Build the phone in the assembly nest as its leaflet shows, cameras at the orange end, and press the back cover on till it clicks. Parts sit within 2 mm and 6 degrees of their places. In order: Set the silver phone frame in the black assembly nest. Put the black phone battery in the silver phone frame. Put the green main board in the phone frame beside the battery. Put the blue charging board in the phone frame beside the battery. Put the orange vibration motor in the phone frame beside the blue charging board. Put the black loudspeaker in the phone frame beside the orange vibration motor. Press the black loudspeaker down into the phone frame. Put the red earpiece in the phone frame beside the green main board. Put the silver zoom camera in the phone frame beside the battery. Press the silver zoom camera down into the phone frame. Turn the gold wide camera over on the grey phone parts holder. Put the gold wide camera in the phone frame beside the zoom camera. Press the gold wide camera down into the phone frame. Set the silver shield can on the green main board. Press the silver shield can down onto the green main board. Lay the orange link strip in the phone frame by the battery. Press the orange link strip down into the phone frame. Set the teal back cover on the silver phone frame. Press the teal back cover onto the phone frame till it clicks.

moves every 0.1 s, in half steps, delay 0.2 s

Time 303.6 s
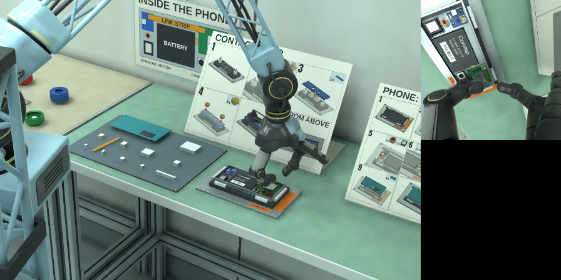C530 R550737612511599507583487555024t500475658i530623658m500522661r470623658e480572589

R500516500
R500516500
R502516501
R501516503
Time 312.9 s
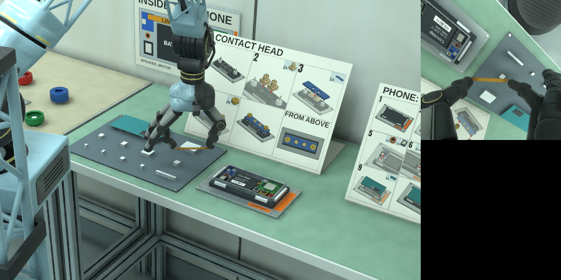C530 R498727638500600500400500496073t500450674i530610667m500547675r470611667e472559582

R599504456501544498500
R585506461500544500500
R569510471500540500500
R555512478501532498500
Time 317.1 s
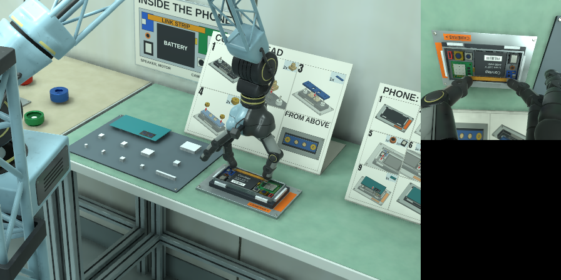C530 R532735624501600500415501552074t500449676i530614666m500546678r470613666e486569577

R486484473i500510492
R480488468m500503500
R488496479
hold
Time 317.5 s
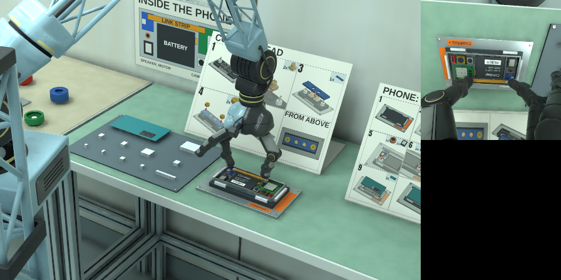C530 R530732620500600500415500552076t500449676i530623658m500548678r470623658e485567575

hold
hold
R500502500500522500500t500501500m500499500
R500504500500540500500t500504497m500496498
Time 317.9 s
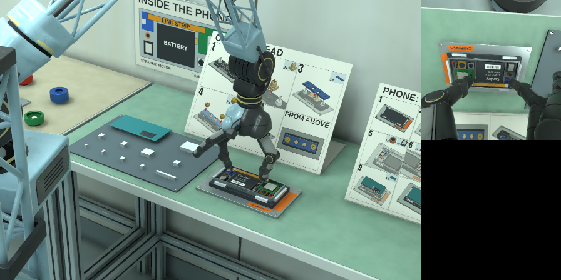C530 R529732619500600500415500552077t500449676i530624657m500550678r470624657e485565574

R500502500500532500500t500505496m500495497
Rt500505495m500495495
Rt500505493m500494493
Rt500505494m500496495
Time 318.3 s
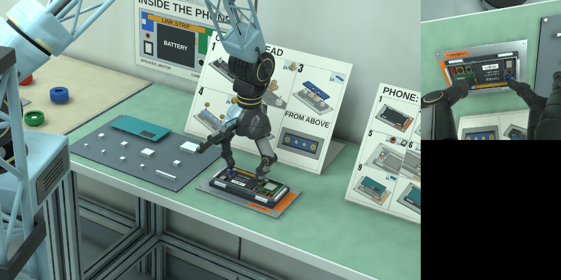C530 R529733619500600500427500568069t500453673i530624657m500545676r470624657e483565576

Rt500503499i500498502m500496500r500497503
Rt500500499i500501500m500500498r500501500
Rt500501500m500500499
Rt500500501i500497503m500497498r500497503
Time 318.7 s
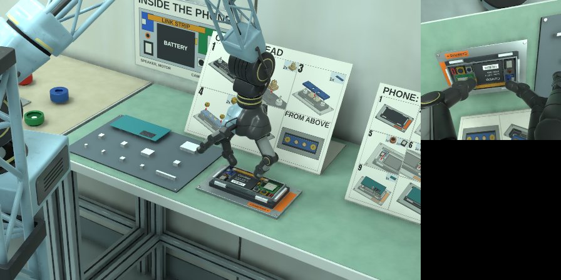C530 R529733618500600500427500568059t500458668i530623658m500540671r470624658e483565576

Rt500499499i500500499m500500498r500500499
Rt500500499i500499500m500499500r500501499
Rt500502499i500498501m500498500r500499500
R500502500t500500499i500502499m500500499r500503497
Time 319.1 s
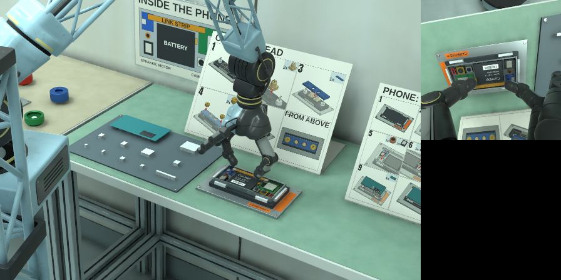C530 R529733618500600500427500568057t500458668i530622659m500538669r470621660e483565576

R500504500t500501500i500499502m500498499r500501499
Rt500501500i500495504r500501499
Rt500499499i500501499m500502500r500503497
Rr500505496
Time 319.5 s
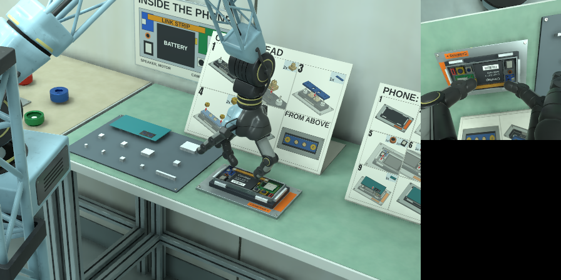C530 R529733618500600500426500568055t500459667i530623658m500537668r470619662e483566576

Rr500504497
hold
Rr500505496
Rr500504496
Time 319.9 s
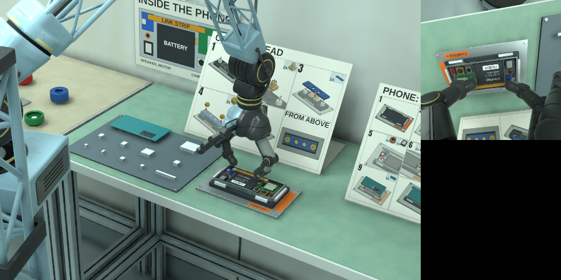C530 R529733618500600500426500568057t500459666i530624657m500539668r470620661e483566576

hold
Rr500503497
Rr500505496
hold
R500502500r500503497
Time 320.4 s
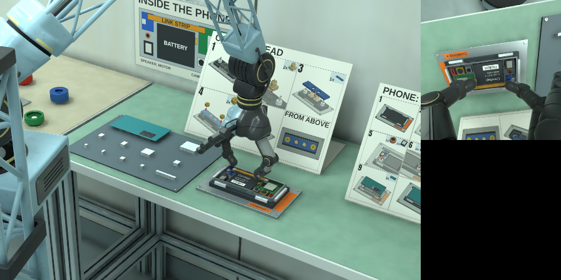C530 R529733618500600500426500568057t500458666i530625657m500539668r470621660e483566576

R500504500
hold
hold
hold
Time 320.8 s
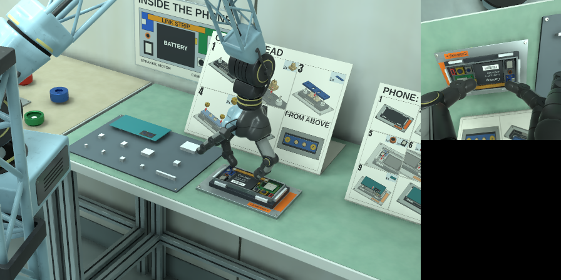C530 R529734618500600500426500568057t500458666i530625657m500539668r470625657e484566576

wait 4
R510500498
R522502495
R535504492
R539504492
R536506495
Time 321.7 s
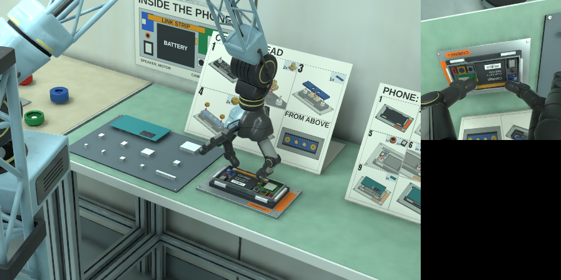C530 R530734618500600500426500568057t500458666i530625657m500539668r470625657e485567576

R527512495
R514514498
R505514498
R500518500
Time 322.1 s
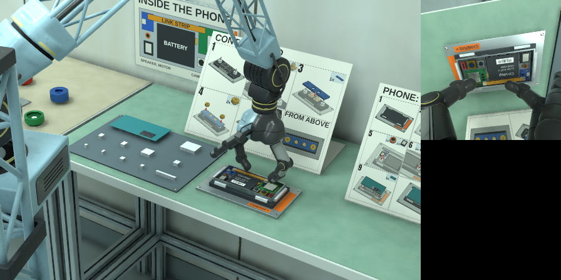C530 R538735617500600500426500568057t500458666i530625657m500539668r470625657e489570574

R500524500
R500526500
R500532500
Rm500499501
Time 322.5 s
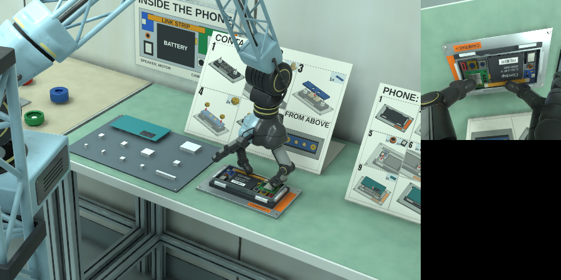C530 R539738617500600500427500568058t500458665i530625657m500540667r470625657e490572575

R497530501
Rm500498502
Rt500500503
Rt500501503m500497503
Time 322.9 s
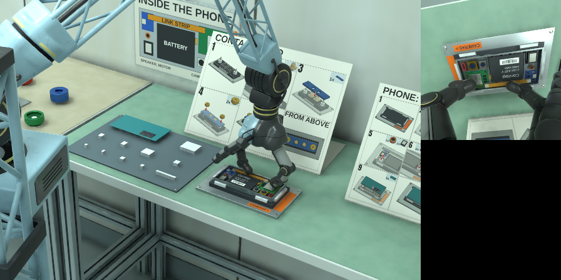C530 R539739616501600500427501568059t500458663i530625657m500541666r470625657e490573576

R497528501501500503500
hold
Rt500502503m500497503
Rm500497504
hold
Rt500502503m500496504
R497526501
R497518501t500502503
R498504499t500502503
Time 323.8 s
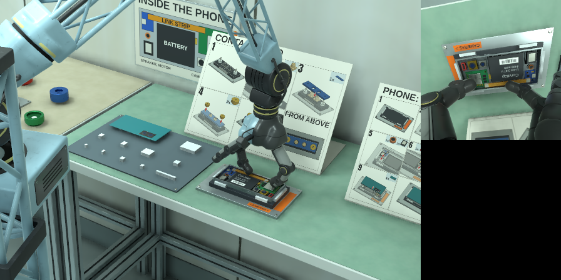C530 R539738617501600500427501568059t500458665i530625657m500540667r470625657e490573575

R495486502t500500505m500499505
R476474508500502500500m500501505
R451466519500504500500t500498502m500503502
R425474533500508500500t500499500m500503499
